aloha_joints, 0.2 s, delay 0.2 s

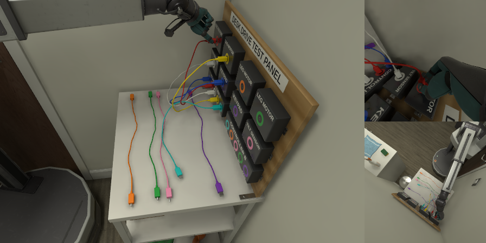R joints -29 89 265 27 -44 -106, 813 477 281, 75 5 -66, -22 96 -17, 0, tips 19 38 121, 16 63 122, 7 33 70, -8 29 64, -17 31 57. Torso joints 710. Base. Camera 803 -301 644, -7 69 -72, 99 13 2
[-0.508, 1.560, 0.265, 0.474, -0.774, -1.846, 0.00, 0.019, 0.038, 0.121, 0.016, 0.063, 0.122, 0.007, 0.033, 0.070, -0.008, 0.029, 0.064, -0.017, 0.031, 0.057, 0.710, 0.000, 0.000, 0.000]

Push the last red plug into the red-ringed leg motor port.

[-0.499, 1.558, 0.272, 0.473, -0.770, -1.853, 0.01, 0.021, 0.074, 0.100, 0.023, 0.023, 0.103, 0.007, 0.033, 0.069, -0.009, 0.030, 0.063, -0.016, 0.031, 0.058, 0.710, 0.000, 0.000, 0.000]
